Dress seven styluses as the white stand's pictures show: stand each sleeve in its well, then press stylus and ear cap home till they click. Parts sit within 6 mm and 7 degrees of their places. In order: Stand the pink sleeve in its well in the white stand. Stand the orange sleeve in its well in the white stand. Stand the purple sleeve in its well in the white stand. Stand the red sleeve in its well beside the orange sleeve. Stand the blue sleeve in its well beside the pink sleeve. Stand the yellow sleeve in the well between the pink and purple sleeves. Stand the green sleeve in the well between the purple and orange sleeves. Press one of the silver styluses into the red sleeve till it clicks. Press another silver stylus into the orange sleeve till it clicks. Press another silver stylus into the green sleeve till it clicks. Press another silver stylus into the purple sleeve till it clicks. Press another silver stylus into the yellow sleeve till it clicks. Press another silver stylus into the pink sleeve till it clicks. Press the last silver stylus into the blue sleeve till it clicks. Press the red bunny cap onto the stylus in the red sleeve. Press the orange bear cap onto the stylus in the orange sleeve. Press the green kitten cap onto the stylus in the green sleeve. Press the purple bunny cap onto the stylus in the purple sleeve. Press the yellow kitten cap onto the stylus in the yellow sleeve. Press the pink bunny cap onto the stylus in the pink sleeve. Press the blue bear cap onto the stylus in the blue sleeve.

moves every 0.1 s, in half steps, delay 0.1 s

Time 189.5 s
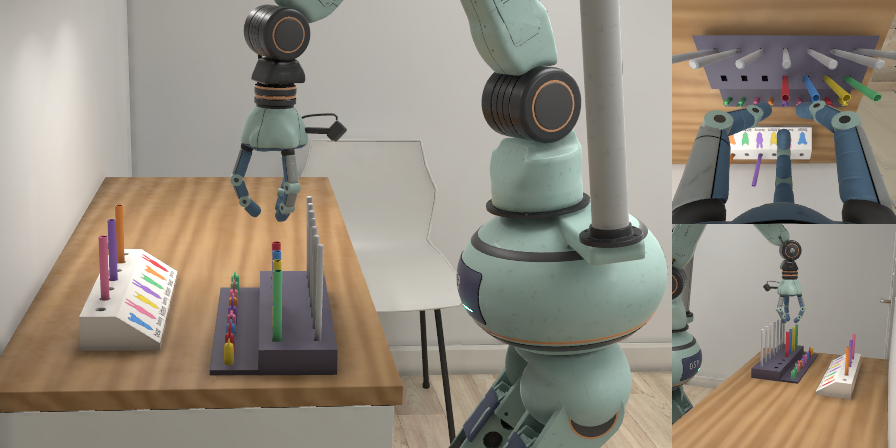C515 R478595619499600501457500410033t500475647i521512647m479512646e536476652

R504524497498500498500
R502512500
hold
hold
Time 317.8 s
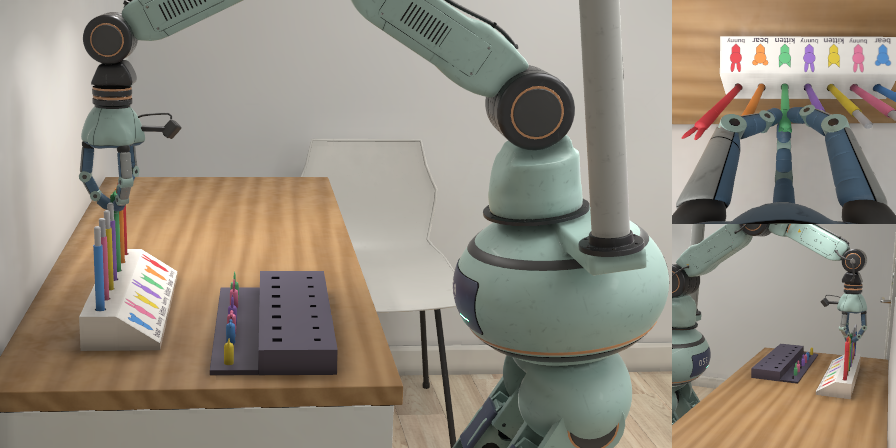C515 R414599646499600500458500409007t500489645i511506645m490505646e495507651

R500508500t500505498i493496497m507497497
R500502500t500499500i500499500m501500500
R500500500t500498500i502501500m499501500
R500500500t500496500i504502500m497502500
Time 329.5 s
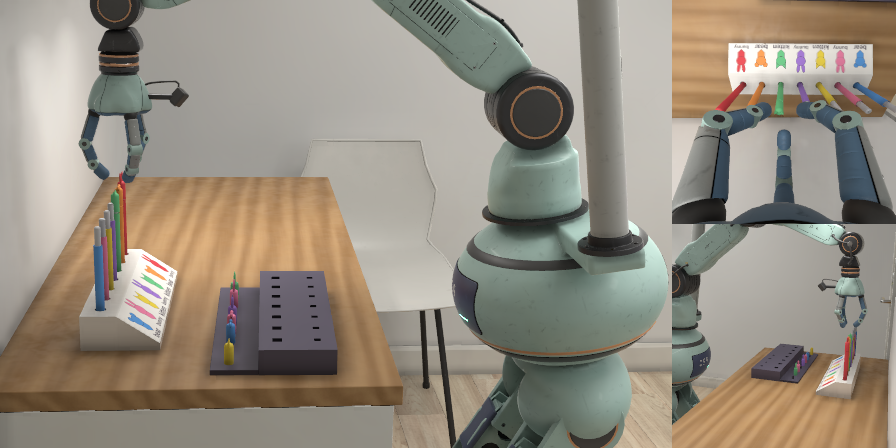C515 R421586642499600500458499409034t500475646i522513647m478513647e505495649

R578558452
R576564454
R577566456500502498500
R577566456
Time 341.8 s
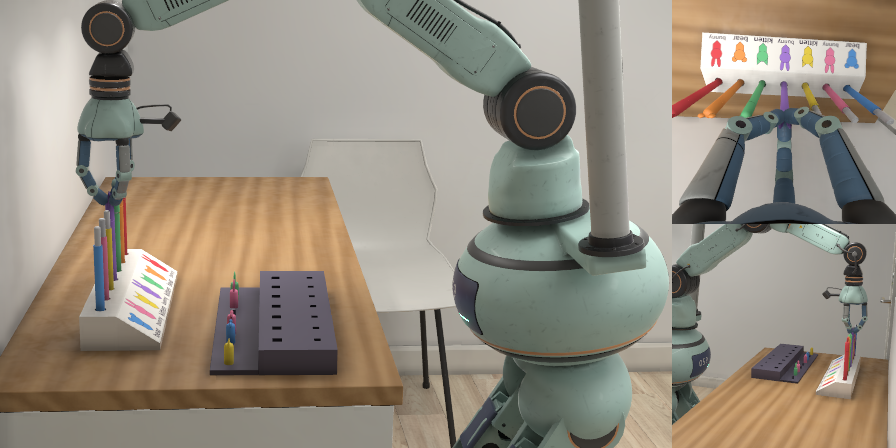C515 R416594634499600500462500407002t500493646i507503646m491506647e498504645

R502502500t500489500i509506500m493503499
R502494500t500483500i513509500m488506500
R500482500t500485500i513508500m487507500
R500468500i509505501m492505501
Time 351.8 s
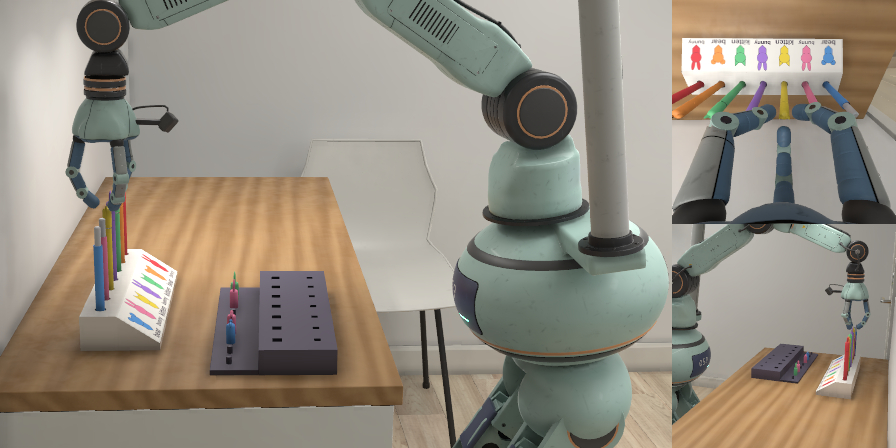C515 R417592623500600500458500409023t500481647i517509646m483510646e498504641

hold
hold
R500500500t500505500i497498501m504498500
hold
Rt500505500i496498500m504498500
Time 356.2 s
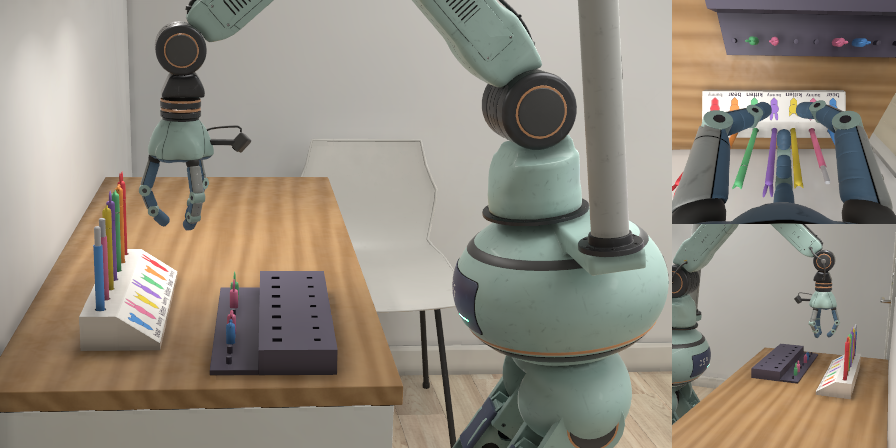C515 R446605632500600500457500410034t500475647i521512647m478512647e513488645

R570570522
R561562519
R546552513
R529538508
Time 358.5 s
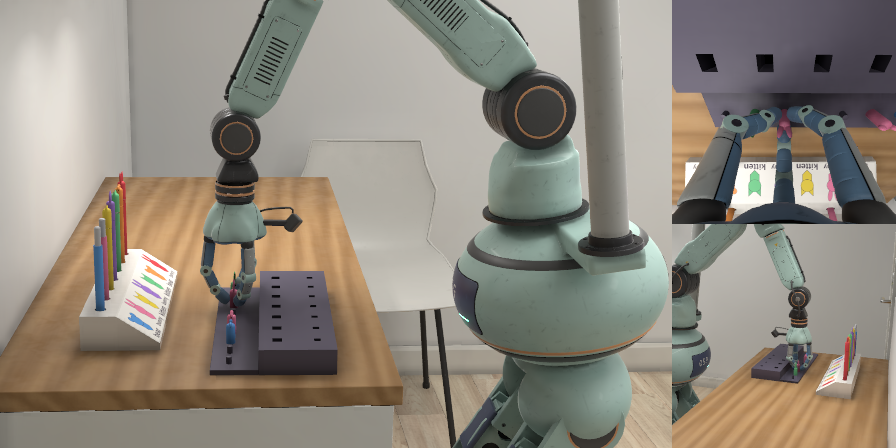C515 R462632637500600500457500410009t500489647i511506648m488507648e506495645

R500468500t500510494i485491490m515490490
R500456498t500511493i485492490m516491490
R491442493t500511494
R478430487i486494492m515492491
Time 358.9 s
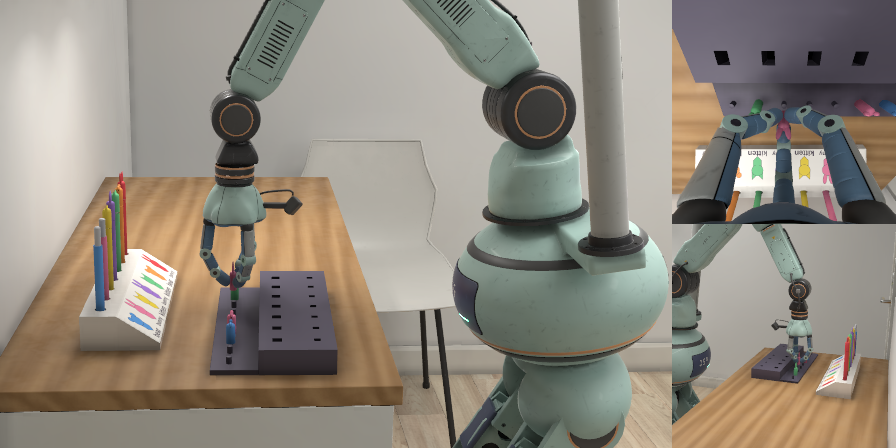C515 R461623636500600500457500410005t500490645i509504645m489506646e511490646

R458428478
R441432468
R434438463
R434440463
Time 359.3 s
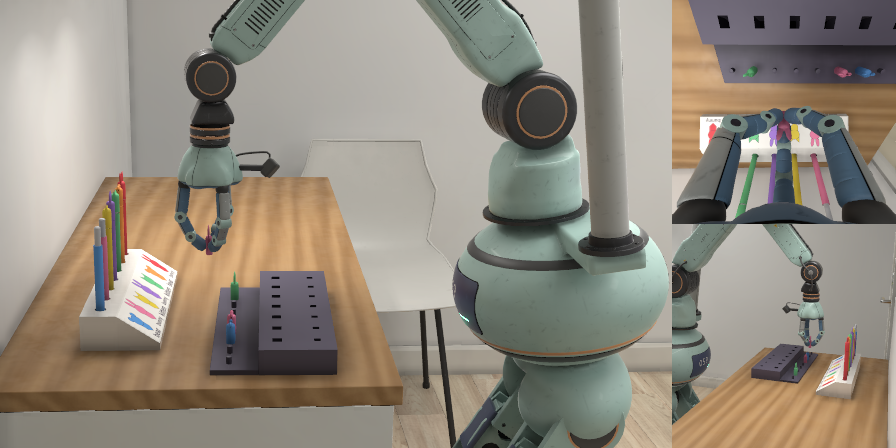C515 R449607630500600500457500410005t500490645i509504646m489506646e513488644

R434438463
R434436463
R434438463500498500500
R434440463
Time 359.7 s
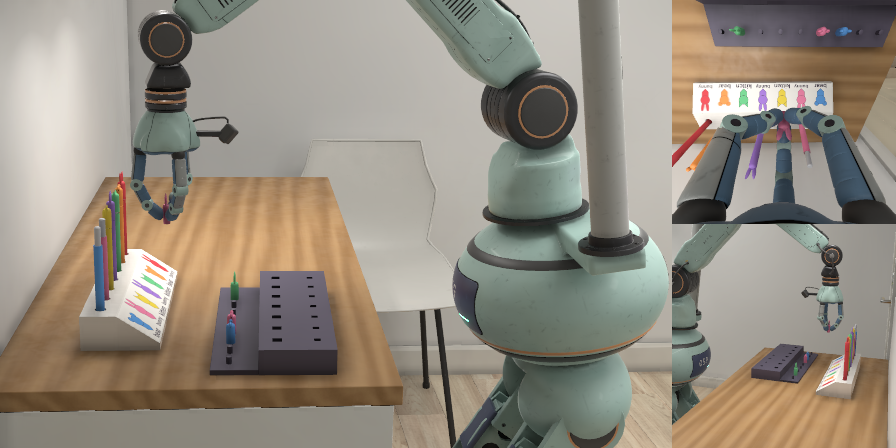C515 R435593622501600500458500409005t500490645i509504646m489506646e510492641

R430450462
R429462460t500509495i486495492m515491491
R438486465
R452504475500500502500
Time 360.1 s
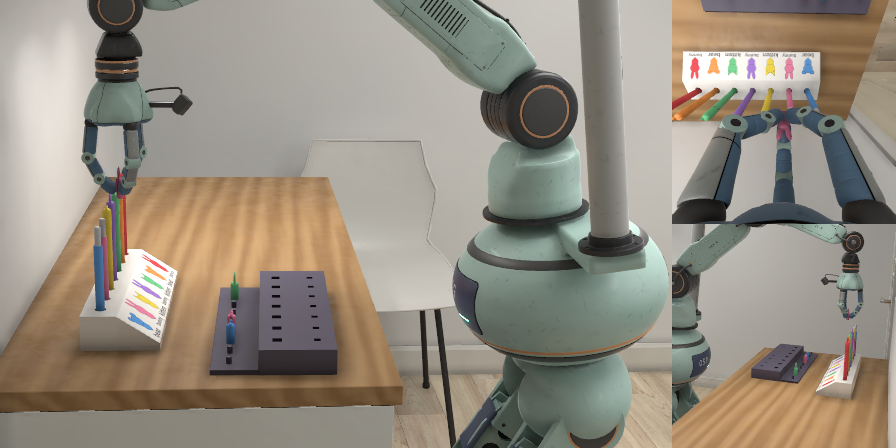C515 R420585613501600500458501409005t500490645i508505646m489506646e501502637

R472514486
R489516494
R498510498
R500504500
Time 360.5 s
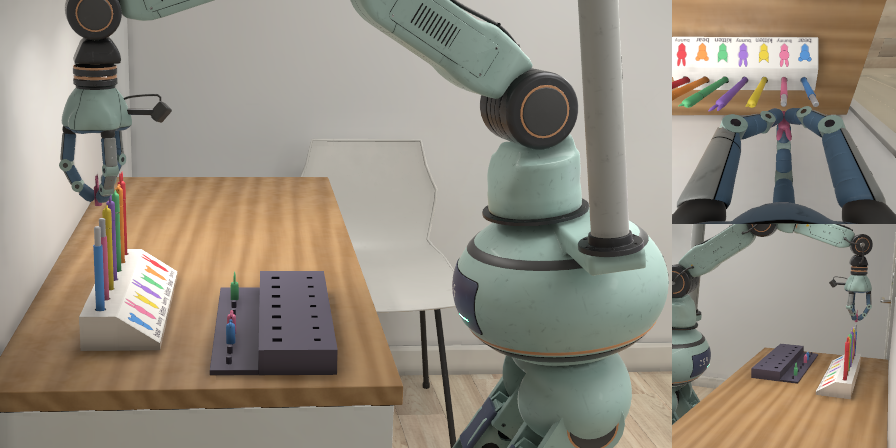C515 R416588611500600500458500409005t500490645i508505646m489506646e498507635

R500502500
hold
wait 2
R502502500500498500500
R504504501
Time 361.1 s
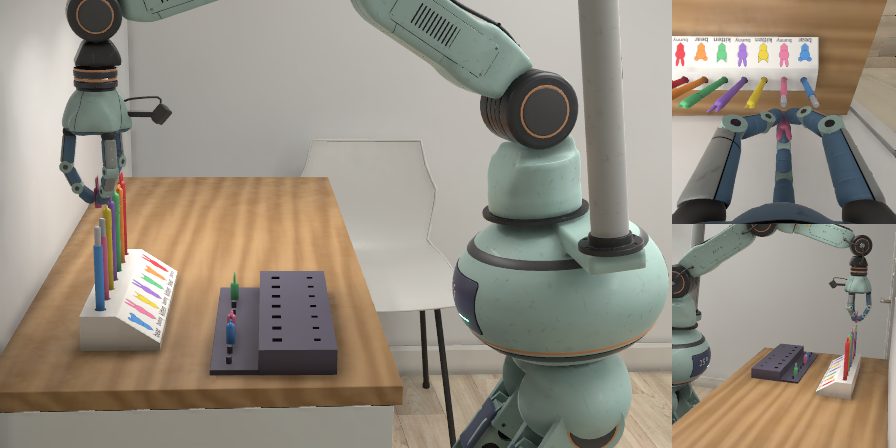C515 R416588611500600500458500409005t500490645i508505646m489506646e498507635

R507506503498496500500i487496493
R507508503498496500500
R504510501500496500500
R502510500
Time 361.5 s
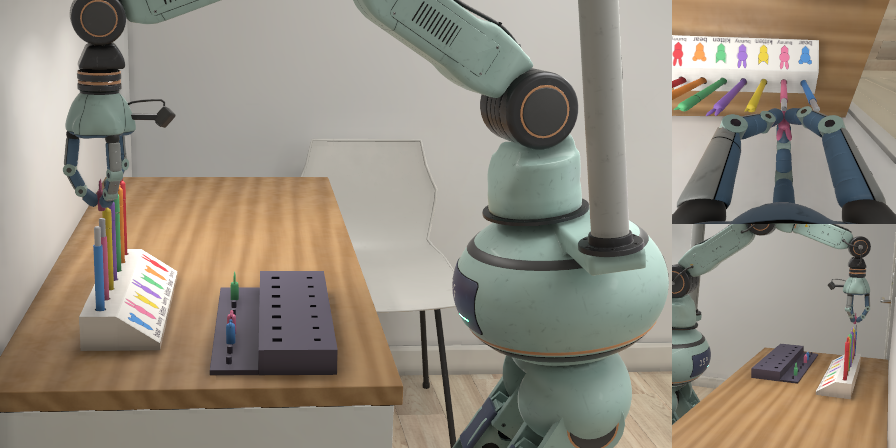C515 R418589612500600499460499408005t500490645i508505646m489506646e499506636

R500512500
R500512500
R500510500
R500510500
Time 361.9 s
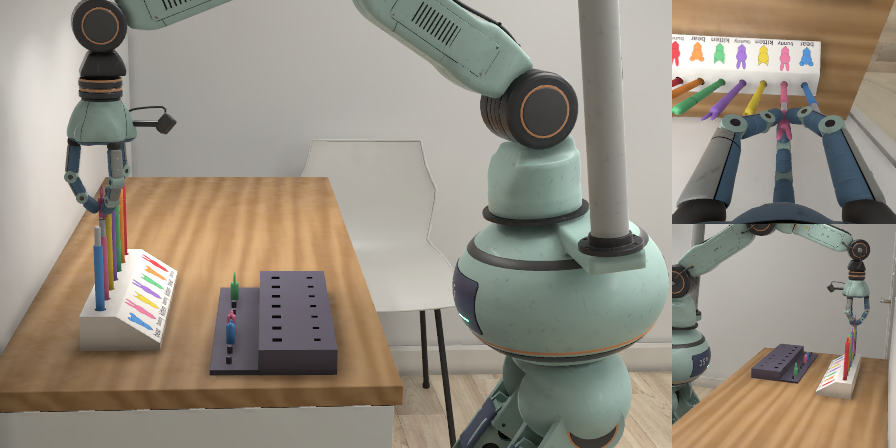C515 R418592612500600500461500408006t500490646i509506646m489506646e498506635

R500512500
R500498500
hold
hold
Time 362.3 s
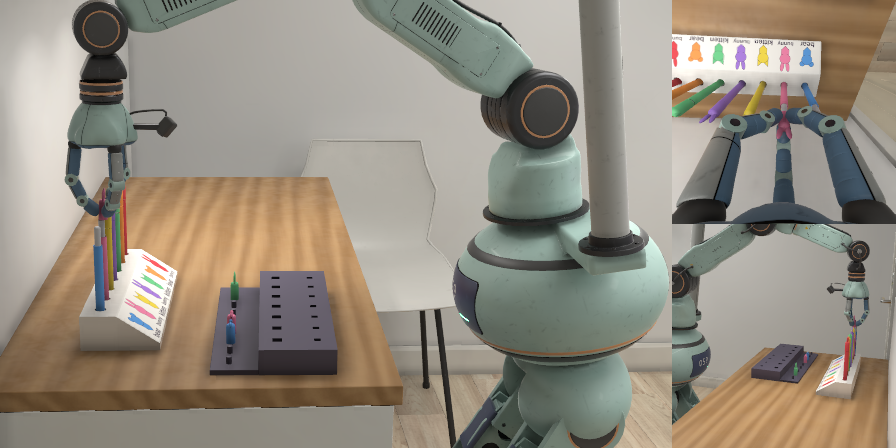C515 R418592612500600500461500408007t500490646i509506646m488506646e498506635

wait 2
R500500500
Rt499510495
R498498500t499510495m517492489
hold
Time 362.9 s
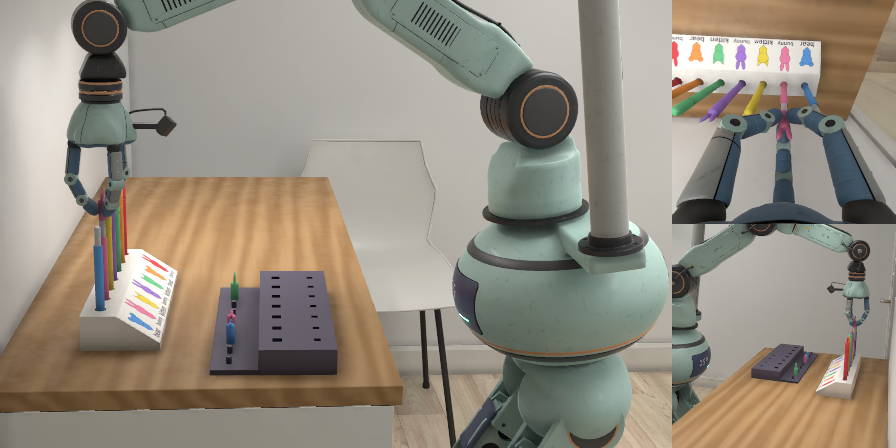C515 R418592612500600500461500408007t500490646i509506646m488506646e498506635

hold
R500502500
R500506500
R500508500
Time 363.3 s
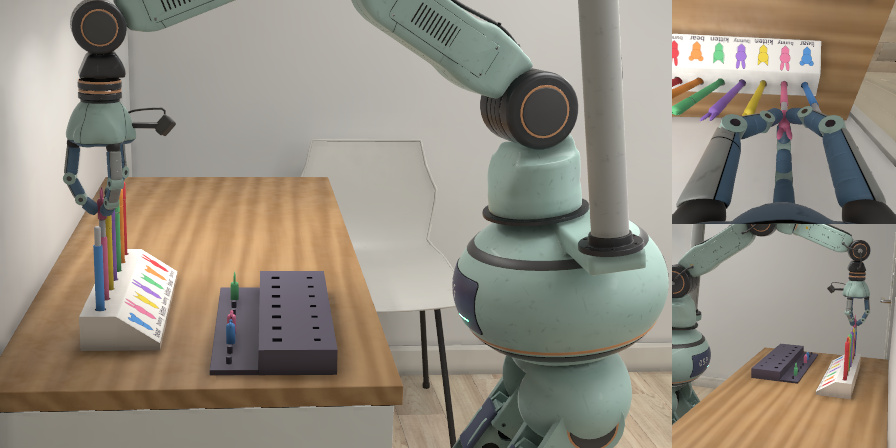C515 R418593612500600500461500408007t500490646i509506646m488507646e498507635

R500510500
R500508500
hold
hold
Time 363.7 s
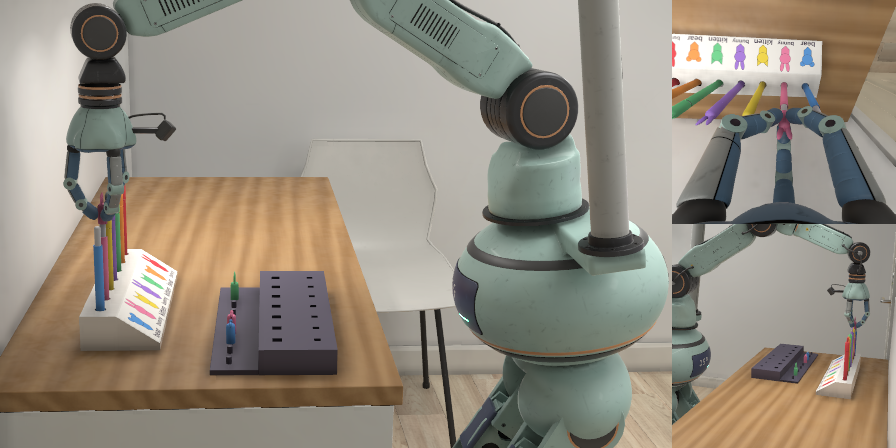C515 R418594612500600500461500408007t500490646i509506646m488507646e498507635

R500510500
R500520500t499512493i482492489m521489486
R498524500t499513493i481492489m522489486
R500524500t499513493i481492488m522488485
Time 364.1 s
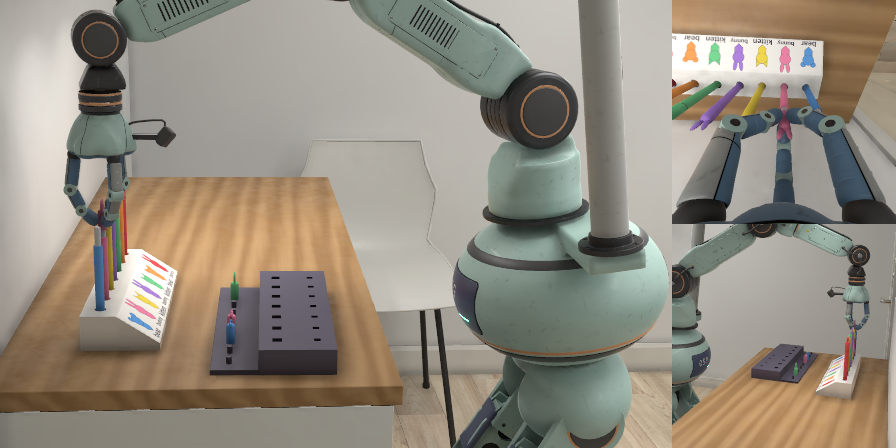C515 R417598612500600500461500408006t500490645i509506646m489506646e497508635

R500522500t499513493
R500518500
hold
hold
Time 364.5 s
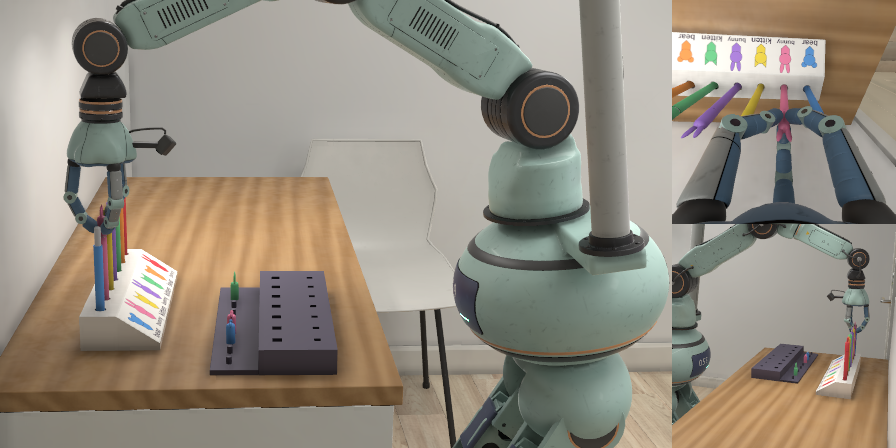C515 R417599612499600500461499408006t500490645i508505645m489506646e496509635

R500508500t499510495i486494492m517492490
R502502500t500503499i495498498m506497498
R500500500t500499500i501500500m499500500
R500500500t500497500i502501500m498501500
R500492500t500495500i504502500m496502500
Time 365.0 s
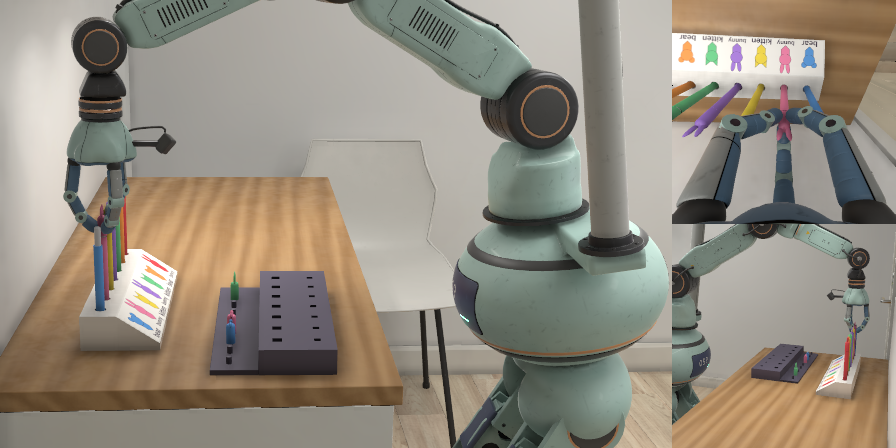C515 R417599612500600500461500408009t500489646i510506646m487507647e497509635

R500482500t500492500i507504500m495503500
R500476500m495503500
R502478500m498502500
R502486500
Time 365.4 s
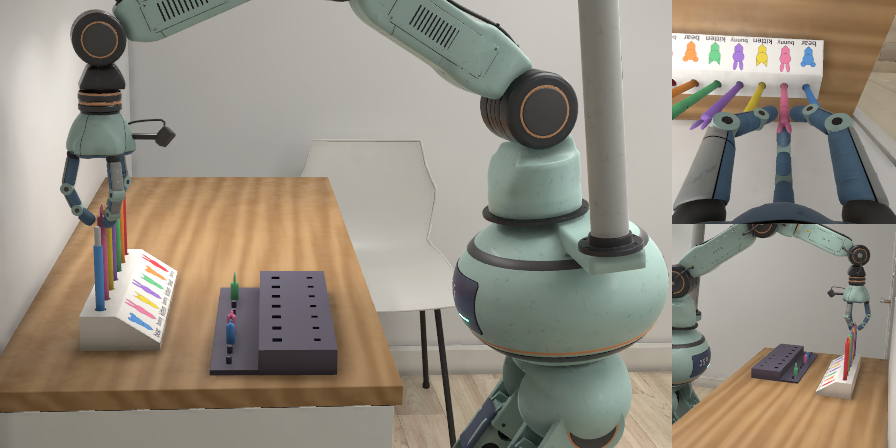C515 R417595612500600500461500408023t500481646i516509646m482510646e498507635

Rt500500501
Rt500500501
hold
Rt500505500i497498500m504498500
hold
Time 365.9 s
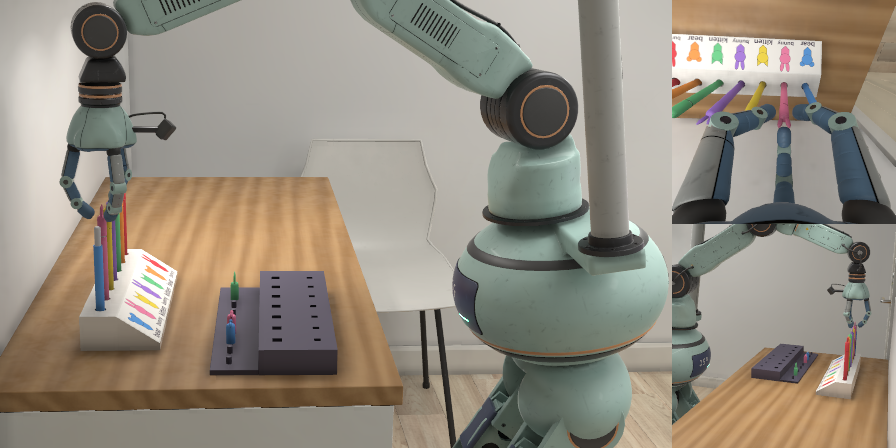C515 R418594612500600500461500408024t500480647i517510646m482510646e498507635

Rt500505500
Rt500505500i497498500m504497500
Rt500505500i497498500m504498500
Rt500505500i497498500m504498500
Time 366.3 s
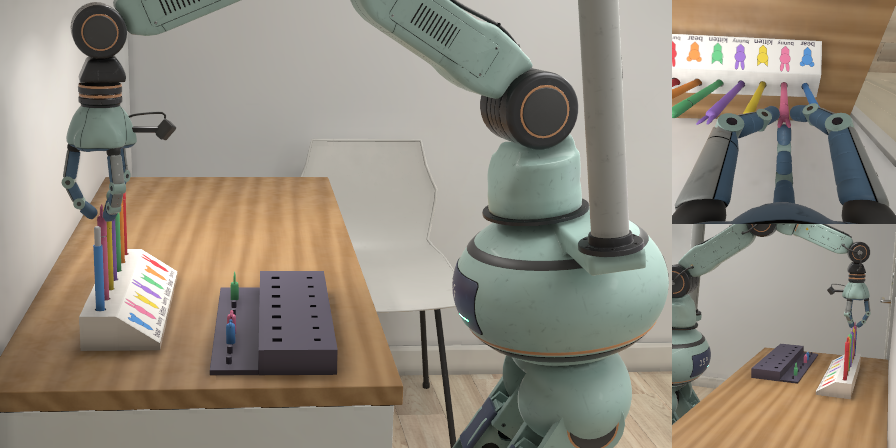C515 R418594612500600500461500408014t500487647i514508646m487508646e498507635

Rt500505500i496498500m504498500
Rt500505500i496498500m504497500
Rt500505500m502498500
Rt500500499i496498500m499500499
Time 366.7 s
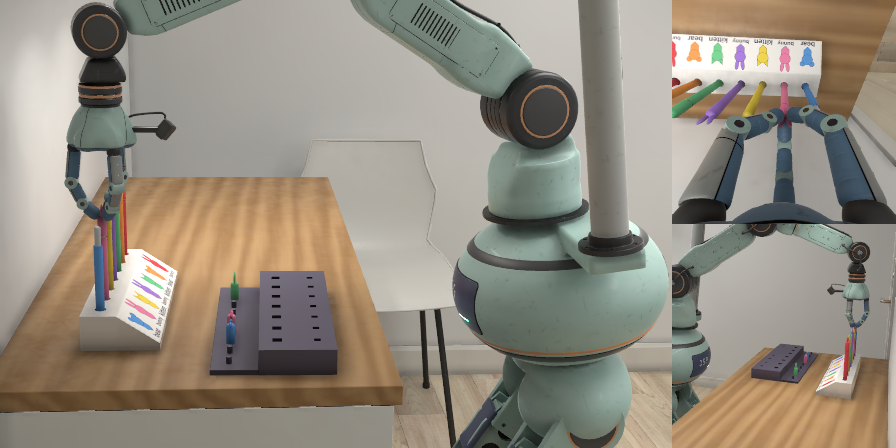C515 R418594612500600500461500408005t500492647i510506646m490506647e498507635

Rt500503499i499499500m502498499
Rt500508495i492495495m511493494
Rt500514492i486492490m518489489
Rt500517490i482490487m522486485
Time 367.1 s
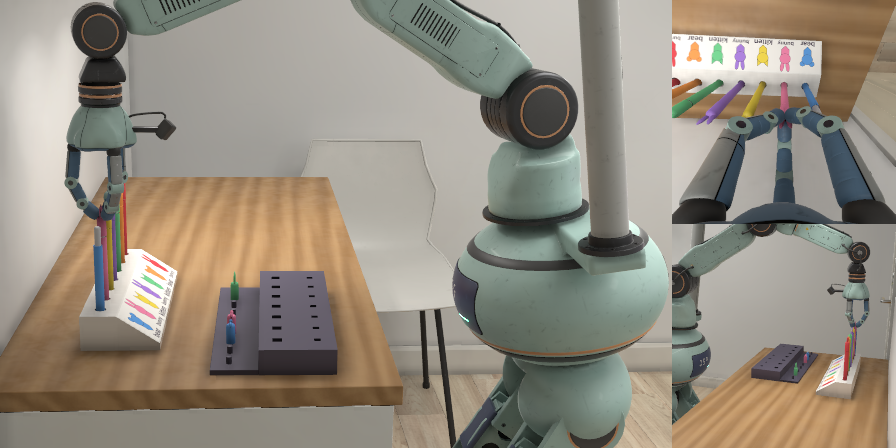C515 R418594612500600500461500408002t500493647i508504646m491507647e498507635

R500502500i482490487m521486485
R500506500t500515491
R500514500
R500520500
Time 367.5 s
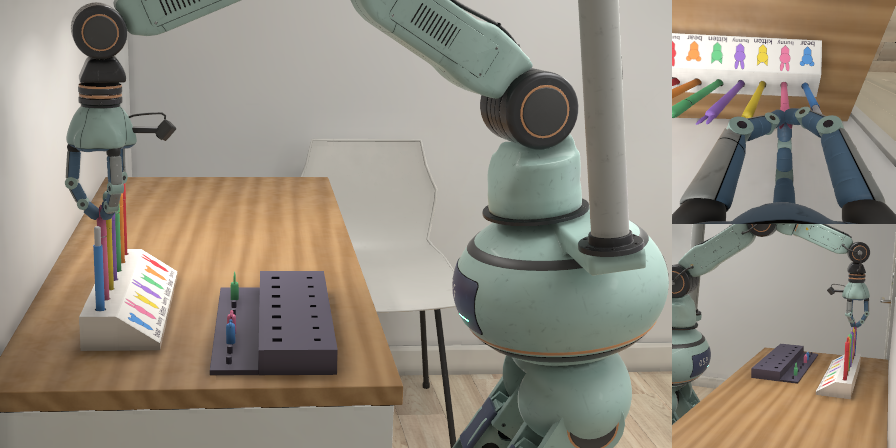C515 R417594612499600500461499408000t500494646i507504645m491506647e498507635

R502526500
R502530500
R502532500
hold
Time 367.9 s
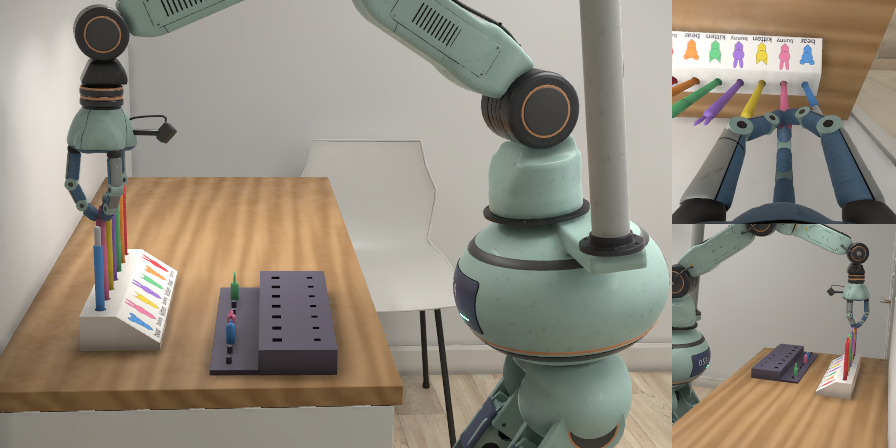C515 R417595611498600499461498408000t500494646i507503645m491506646e498507635

R502534500
hold
hold
R502520502t500513492i485492490m518489489
R502508502t500510495i489495494m514491493
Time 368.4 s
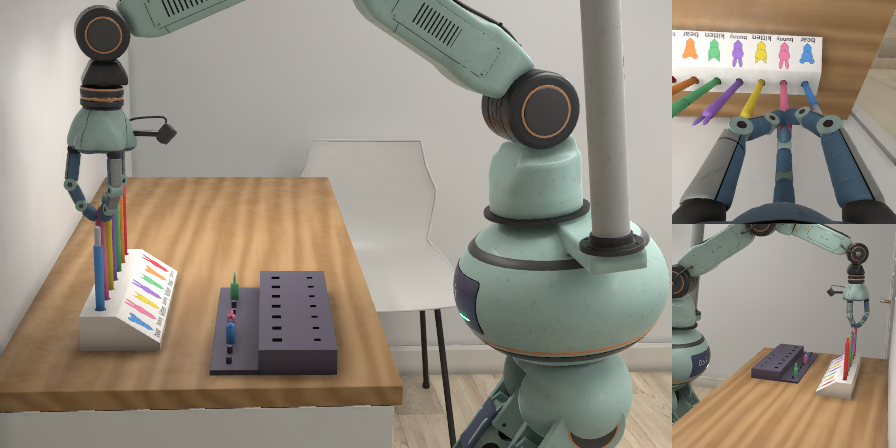C515 R417595611498600499461498408001t500494646i507503645m490506646e498507635

R502506500t500507497i493497496m511493495
R502506500t500505498i495498497m509494496
Rt500504498i497499498m507495497
Rt500504498i498499499m505496497
Rt500503498i498499499
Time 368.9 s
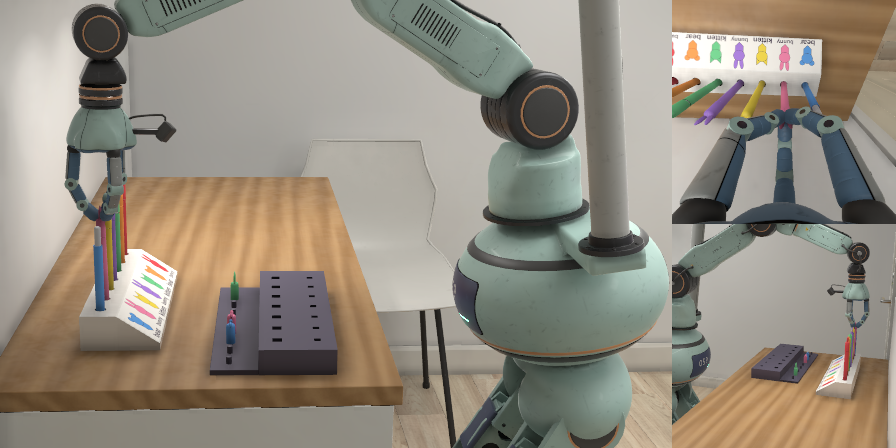C515 R417594612499600500461499408002t500494646i508504646m491507647e498507635

R502506500t500498500i502501500m501498499
R502502500t500488501i508505501m493502500
R500494500t500483500i513508501m488505500
R500484500t500484500m487507500
R500468500m492505500
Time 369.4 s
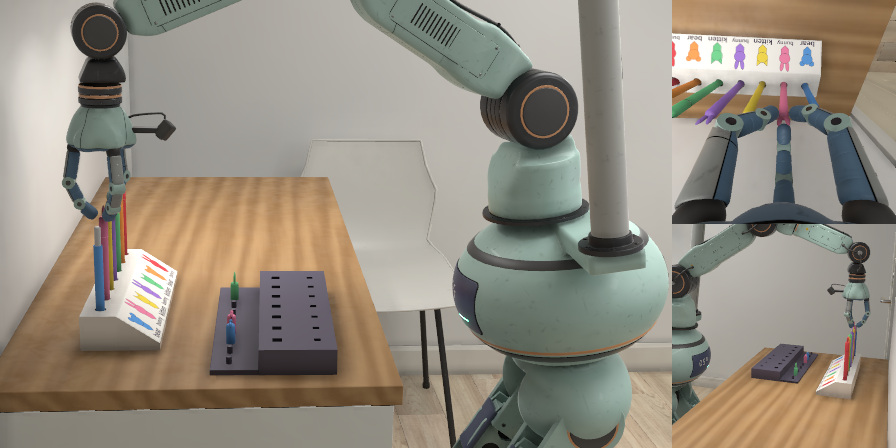C515 R417593612500600500461500408026t500479647i518510646m482510646e498507635

R506460499
R531466491
R558484483
R576514479500502500500
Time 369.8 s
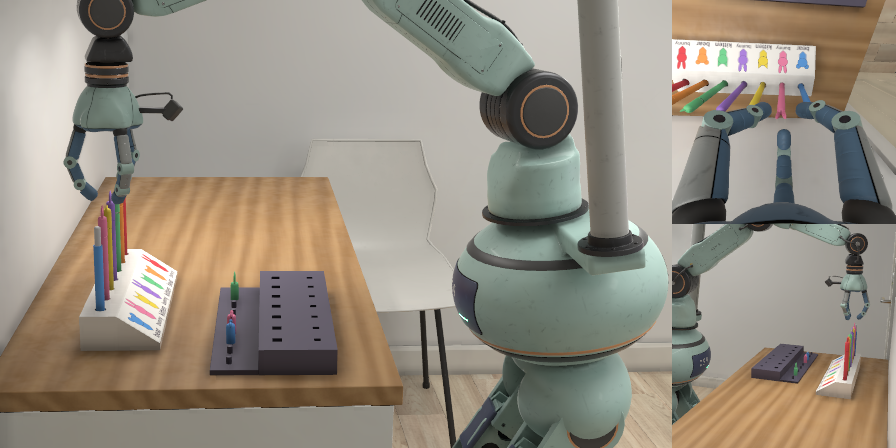C515 R424586610500600500461500408034t500475647i521512647m478512646e504499636

R580546478500504500500
R580564478
R578570479500502500500
R576570479500504498500
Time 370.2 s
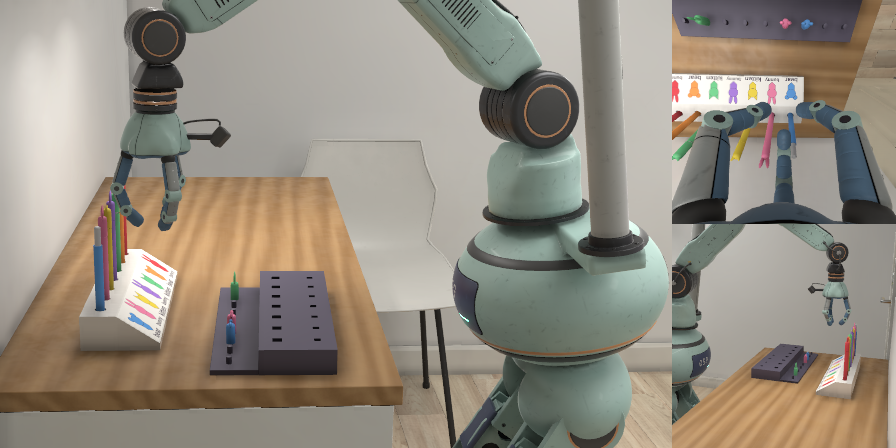C515 R442599605499600500459500409034t500475647i521512647m478513646e511492634

R576572479
R574572479500502500500
R572568479500502500500
R560562483
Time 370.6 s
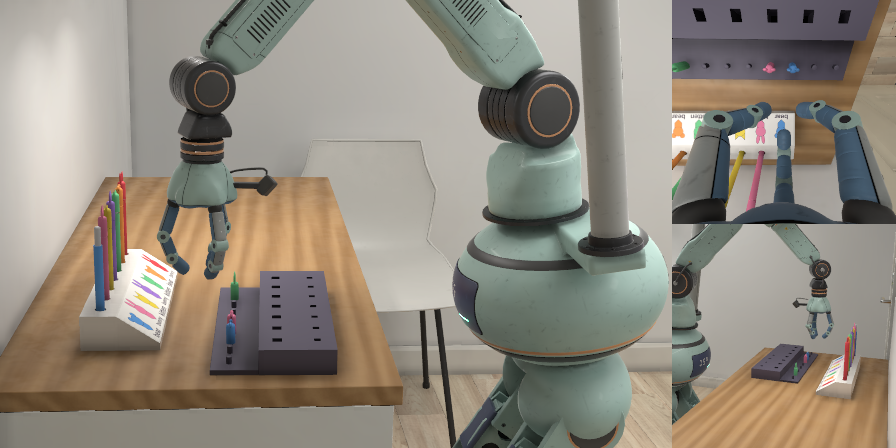C515 R458614601499600500457500410034t500475647i521512647m478513646e514491630

R545554487
R527540492
R512526496
hold
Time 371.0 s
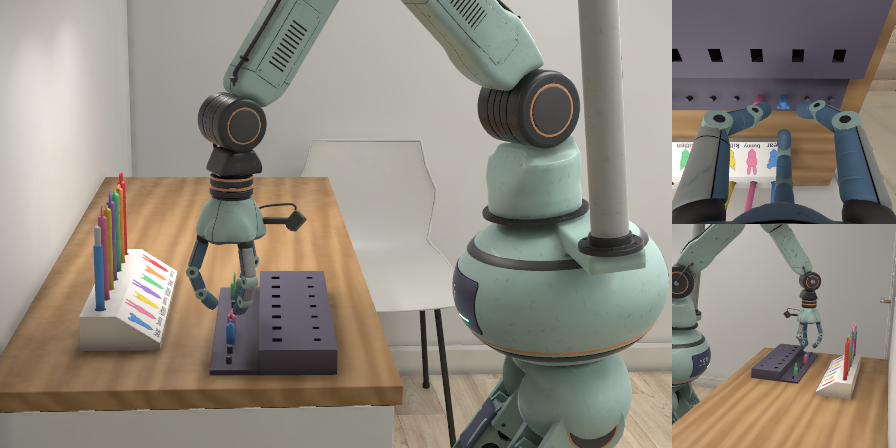C515 R465623599500600500457500410034t500475647i521512647m478513646e512493628

R500504500
hold
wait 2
R498516502t500505500i496498500m504498500
R496532503
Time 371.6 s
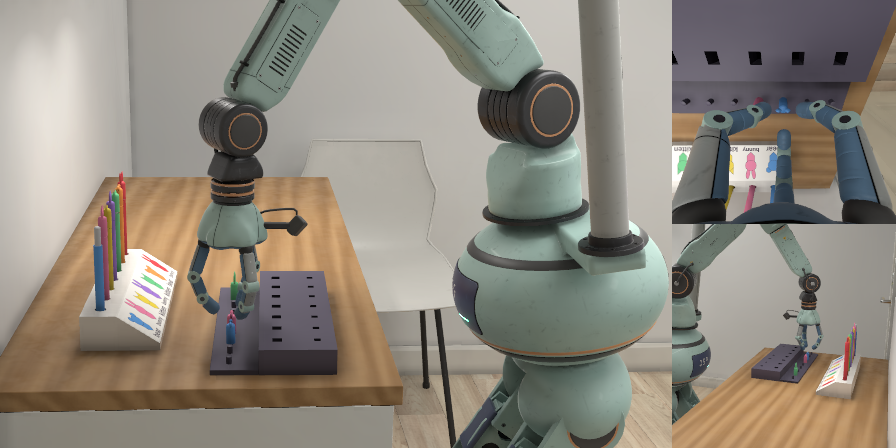C515 R465625599500600500457500410033t500476647i521512647m479512646e511494627

R498538502t500505500i496498500m504498500
R500536500t500505500i495497500m504497500
R500526500t500505500m504497500
R500514500t500505500i495497500m504497500
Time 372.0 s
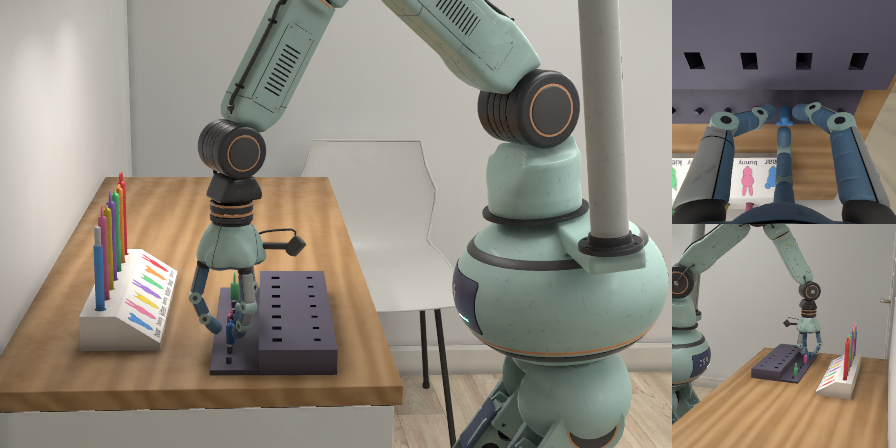C515 R464632599500600500457500410020t500482647i516509647m484509647e508499625

Rt500505500i495497500m504498500
Rt500505500i495497500m504498500
R500500500t500505500i495497500m504498500
Rt500505500i495497500m505498500
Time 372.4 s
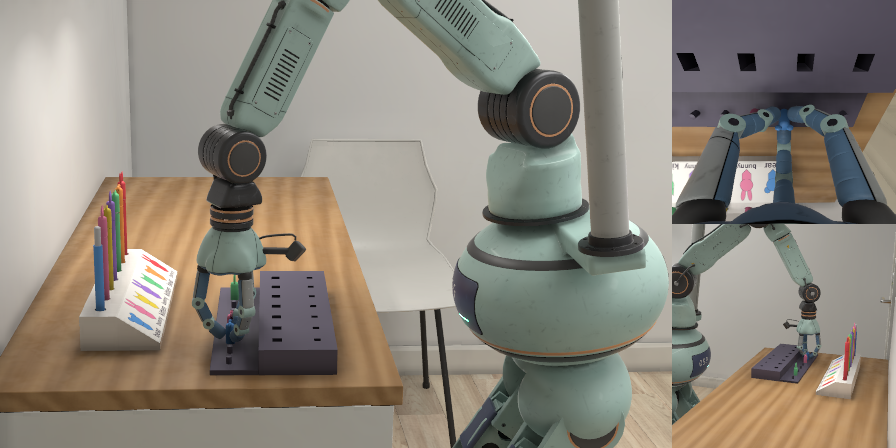C515 R464633599500600500457500410010t500488647i511506647m487507647e507499625

R500492500t500503499i496497498m504498498
R500480500t500507495i490494493m509495494
R500466500t500511493i485492489m514491490
R498456500m515491490
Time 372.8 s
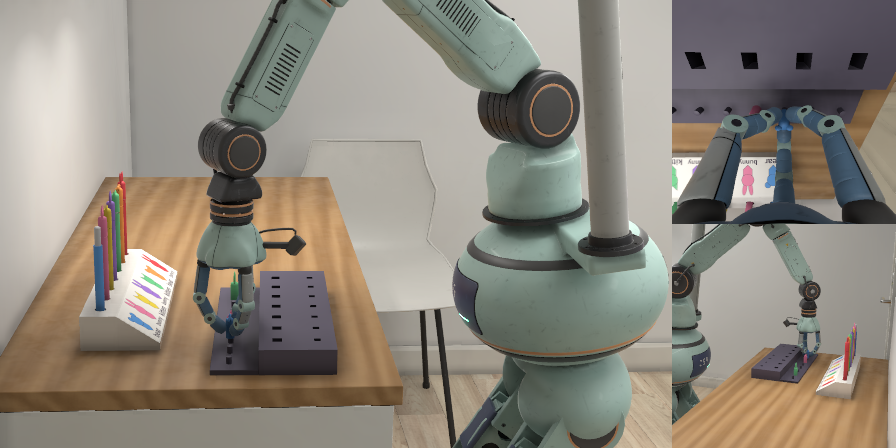C515 R464629599500600500457500410007t500489646i509505646m489506646e509497626

R486440500m514492491
R468424501i487494493
R446422502
R426428503
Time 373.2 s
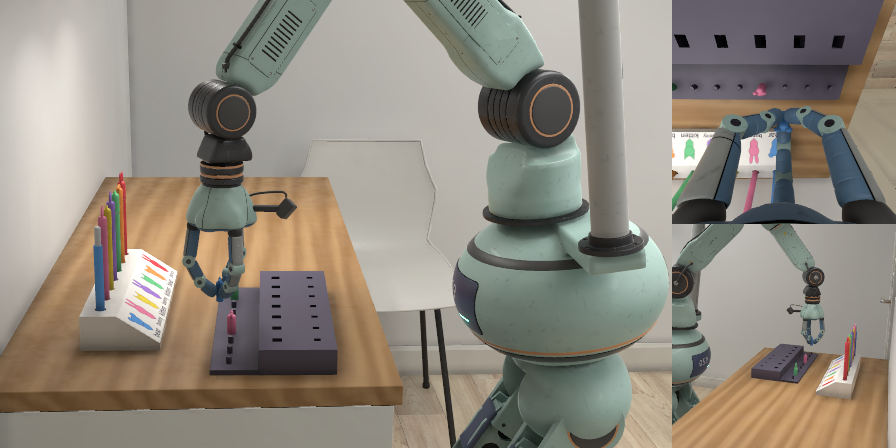C515 R458613599499600500457500410005t500490646i509504646m489506645e513491630

R417432502
R417432502
R417432502
R417434502
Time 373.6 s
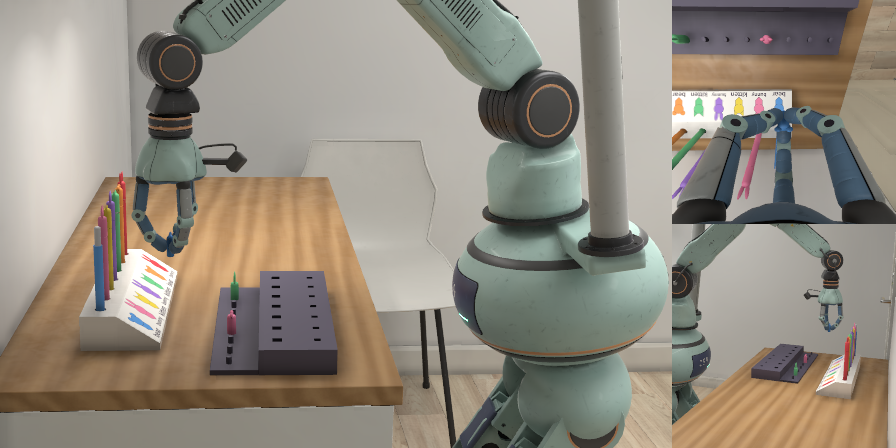C515 R442600600500600500457500410005t500490646i509504646m489506645e511493631

R413440503
R411448503500498500500
R425464501
R443480500500500502500
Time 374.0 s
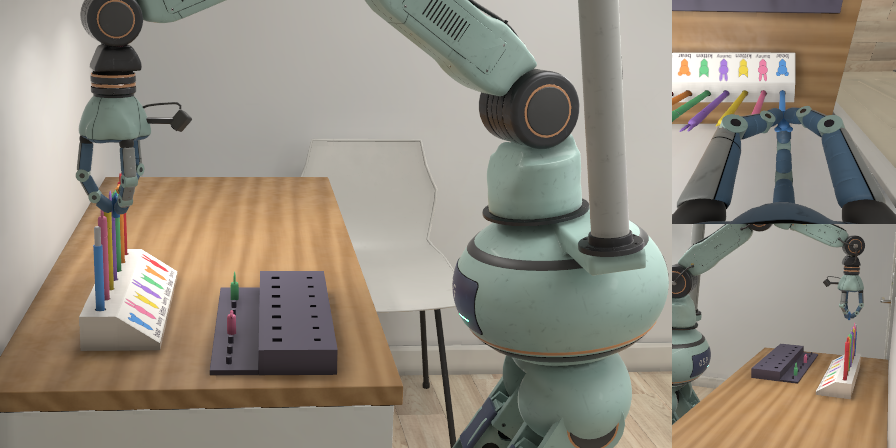C515 R421587600501600500458500409005t500490646i509504646m489506645e500505630

R470500500
R492514499i486495492m513492492
R500512500
R500506500
